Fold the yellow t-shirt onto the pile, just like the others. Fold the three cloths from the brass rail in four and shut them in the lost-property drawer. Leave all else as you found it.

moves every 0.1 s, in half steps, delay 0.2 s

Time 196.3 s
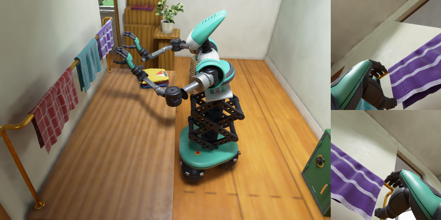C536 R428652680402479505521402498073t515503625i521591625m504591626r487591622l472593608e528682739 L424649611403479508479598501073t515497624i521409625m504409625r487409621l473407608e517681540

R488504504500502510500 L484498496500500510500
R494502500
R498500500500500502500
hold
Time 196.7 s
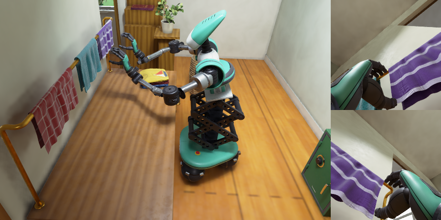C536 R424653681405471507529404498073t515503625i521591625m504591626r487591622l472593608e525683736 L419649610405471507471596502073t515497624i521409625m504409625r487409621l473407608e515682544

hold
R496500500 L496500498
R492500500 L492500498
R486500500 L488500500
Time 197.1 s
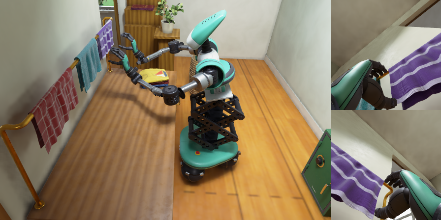C536 R424653681405471506529404498073t515503625i521591625m504591626r487591622l472593608e525683736 L419649610405471507471596502073t515497624i521409625m504409625r487409621l473407608e515682544

R484500500 L486498500
R482502500 L484498500
R480502498 L482498498
R478502498 L482500498
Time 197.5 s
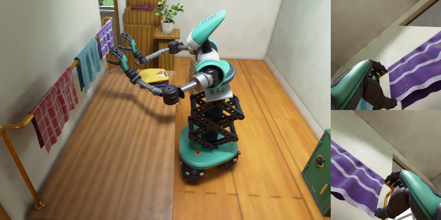C536 R421653681405471506529404497073t515503625i521591625m504591626r487591622l472593608e523683734 L417649609405471507471596502073t515497624i521409625m504409625r487409621l473407608e513682546

R478502498 L480500498e492492512
R480504500 L482500498
R480504500 L482498498
R480504498 L482500500
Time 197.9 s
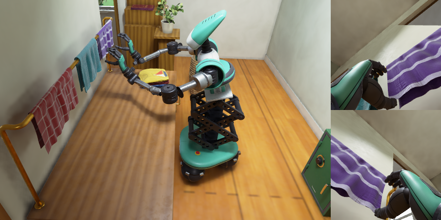C536 R416654681405470506529404498073t515503625i521591625m504591626r487591622l472593608e521684730 L412649609405471507471596502073t515497624i521409625m504409625r487409621l473407608e512681548

R480500498 L482498500
R484492500e490490488 L486492498
R492484500 L492484498
R498478500 L498476500
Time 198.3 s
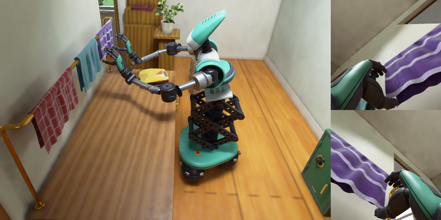C536 R412655681405471506529404497073t515503625i521591625m504591626r487591622l472593608e519683727 L409649609405471507471596502073t515497624i521409625m504409625r487409621l473407608e511681551

R502478500 L502476500
R504478500 L504478500
R504480500 L502480500
R502484500 L502484500
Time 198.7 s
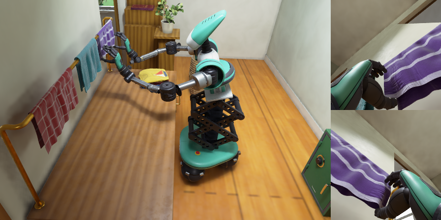C536 R411651681405470506529404498073t515503625i521591625m504591626r487591622l472593608e519681727 L408645609405471507471596502073t515497624i521409625m504409625r487409621l473407608e510680550

R502488502 L502488500
R502492500 L502492500
hold
hold
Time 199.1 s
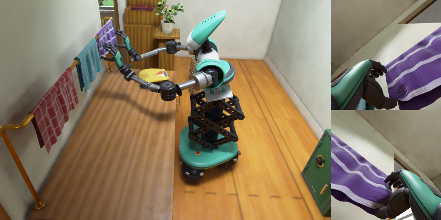C536 R412648681405471506529404498073t515503625i521591625m504591626r487591622l472593608e519680728 L408642609405471507471596502073t515497624i521409625m504409625r487409621l473407608e510679550

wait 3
R500502500i500498500m500498500r500499500l500495501 L500502500t500498500i500502500m500502500r500502500l500505501
R500504500t500504500i500495500m500495500r500495500l500492501 L500504500t500494500i500506500m500505500r500506500l500508501
R500506500i500495500l500492501 L498506500m500505500l500507501
R498506502i500495500m500495500r500495500l500494500 L498506502t500495500i500505500m500505500r500505500l500506500
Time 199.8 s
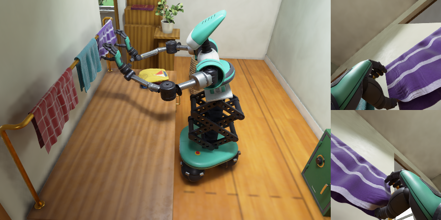C536 R412648681405471506529404498072t515503625i521590625m504589626r487591622l472589609e519681728 L408642609405471507471596502070t515496624i521410625m504411625r487410621l473411609e510679550

R498506502t500503500i500495500m500495500r500495500l500494500 L498506502t500495500i500505500m500505500r500505500l500505500
R498506500t500503500i500495500m500495500r500495500l500495500 L500506500i500505500m500505500r500505500l500505500
R500506500t500504500i500495500m500495500r500495500l500494500 L500506500t500496500i500505500m500505500r500505500l500505500
R500506500t500504500i500495500m500495500r500495500l500494500 L500506500t500496500i500505500m500505500r500505500l500505500
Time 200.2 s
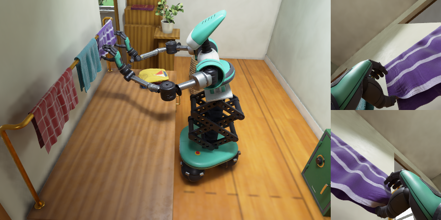C536 R411649681405471506529404498060t515507625i521583625m504583626r487584622l472580609e519681727 L408643609405471507471596502056t515489624i521418625m504417625r487417621l473419609e510679551

R498504500t500504500i500495500m500495500r500495500l500494500 L498506500t500496500i500505500m500505500r500505500l500505500
R498504500t500504500i500495500m500494500r500495500l500494500 L498506500t500496500i500505500m500505500r500505500l500505500
R498506500t500504500i500495500m500494500r500495500l500495500 L498506500t500496500i500505500m500505500r500505500l500505500
R498506500t500505500i500495500m500494500r500495500l500495500 L496506500t500496500i500505500m500505500r500505500l500505500
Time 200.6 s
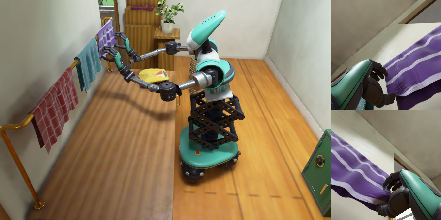C536 R411651681405471506529404498049t515512625i521576625m504576626r487577622l472573609e519682727 L407645609405471507471596502046t515484624i521424625m504424625r487424621l473426609e510680551

R498506500t500505500i500495500m500494500r500495500l500495500 L496506500t500496500i500505500m500505500r500505500l500505500
R498506500t500506500i500495500m500494500r500495500l501495500 L496506500t500496500i500505500m500505500r500504500l500505500
R498506498t500506500i500495500m500494500r500495500l501495500 L496506500t500495500i500505500m500505500r500505500l500505500
R498504498t500506500i500495500m500494500r500495500l500495500 L496504500t500495500i500505500m500505500r500504500l500505500
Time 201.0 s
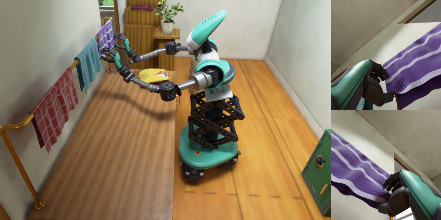C536 R410652681405471506529404498036t515518625i521570625m504569626r487571622l472566609e519682726 L407646609405471507471596502034t515480624i521431625m504430625r488430621l473432609e510681552

R498506500t500506500i500495500m500494500r500495500l500495500 L496504500t500495500i500505500m500505500r500504500l500505500
R498506502t500506500i500495500m500494500r500495500l500495500 L496504500t500495500i500505500m500505500r500505500l500505500
R498506500t500506500i500495500m500494500r500495500l500495500 L496506500t500495500i500505500m500505500l500505500
R498506500t500506500i500495500m500494500r500495500l500495500 L496506500t500495500i500505500m500505500r500505500l500505500
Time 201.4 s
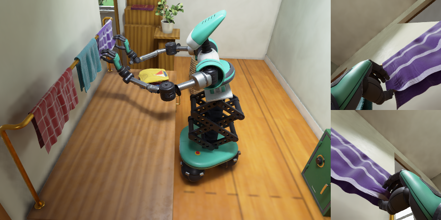C536 R410653681405470506529404498022t515525625i521564625m504561626r487565622l472560609e518683726 L406647609405471507471596502022t515474624i521437625m504437626r488435621l472439609e509681553

R498506500t500506500i500494500m500494500r500495500l500495500 L498506500t500495500i500505500m500506500r500505500l500505500
R498506500t500506500i500494500m500494500r500495500l500495500 L498504500t500495500i500505500m500506500r500505500l500505500
R498506500t500506500i500494500m500494500r500494500l500495500 L498504500t500495500i500505500m500506500r500505500l500505500
R500506500t500506499i500494499m500494499r500494500 L498506500t500495500i500506500m500506500r500505500l500505500
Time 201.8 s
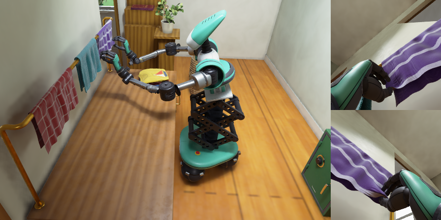C536 R409655681405471506529404498008t515532625i521557626m504553626r487558622l472553609e518683725 L405649609405471507471596502010t515468624i521443626m504443626r488442621l472445609e509682554

R500504500t499507499i500494499r500494500 L500506500t500495500i500506500m500506500r500505500e498496502
R500504500i500495499r500494500 L500506500t499495500i500506499m500506500r500505500
Rt500506500i500495499r500495500 Lt499495500r500505500
Rt501509497m501496498 Lt500494500i500503499m500502499r500505500
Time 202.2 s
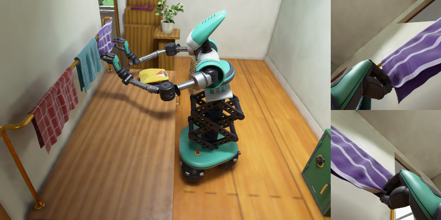C536 R409656681405471506529404498000t515537625i521551626m504549626r487551622l472549609e518684724 L404650609405471507471596502000t515462625i521449626m504451626r487448622l472451609e509681554

R500498500t502521492i498489495m501493496 Lt500492499r500503500
Rt503531486i497483493m501490495 Lt500492499
Rt503532485i498482492m501490495 Lt501487495i499508497m500504498
Lt503476489i498514494m501507496
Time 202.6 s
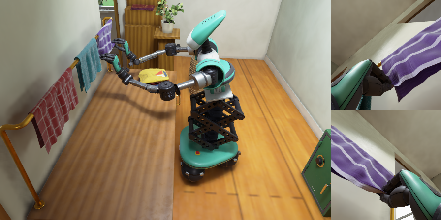C536 R409656681405471506529404498000t516539625i521551626m504548626r487547622l472549609e518684724 L404650609405471507471596502000t515459626i521450626m504452626r487453622l472451609e509681554

Lt504466484i497519491m501509495
R504498500 L504498500
R510494500498500498500 L510498500500498498500t505469486
R518490500498500496500 L518498500500498496500
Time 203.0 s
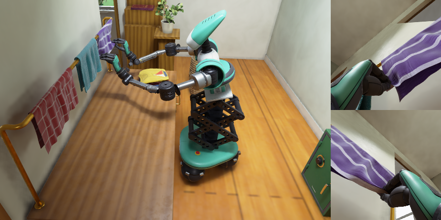C536 R409656681405471506529404498000t516541624i521551626m504548626r487547622l472549609e518684724 L404650609405471507471596502000t514454624i522450626m503453625r487453622l472451609e509681554

R526484498500500494500e514488530 L524496498500500494500
R532480498500500492500 L530494498500500492500
R536478497500500492500 L536494497500500492500t505475487
R538480497500500490500 L538494499500500490500
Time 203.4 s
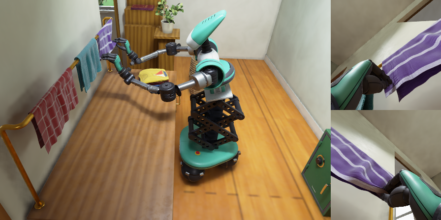C536 R413654681404474507526404498000t516541624i521551626m504548626r487547622l472549609e521682730 L408650609404474506474597502000t514450623i523451625m502453625r487453622l472451609e511681549

R538478497500500490500 L536492497500500490500
R538476497500500490500 L536490499498500490500
R538478497500500490500 L538488497498502490500t501507501i498499500m502496500r500496500l500496500
R538478499500500488500 L538484497500502488500e520486468
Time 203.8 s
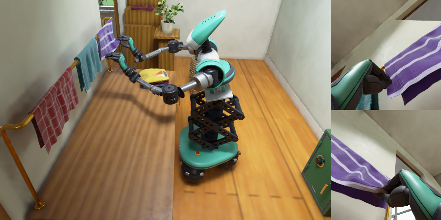C536 R420650680402481507519402499000t516541624i521551626m504548626r487547622l472549609e525681737 L415649609402481506481598501000t514450623i523451625m502453625r487453622l472451609e515681542

R538478499500500488500e520482528 L538482497500500488500i499500500m501497500e520482472
R538476497498500488500 L538480499500500488500t500502500i499503499m500499500
R538476497498500490500 L538476497500500490500t500501500i500503499
R538480497500500488500 L538478497500500490500t501502500
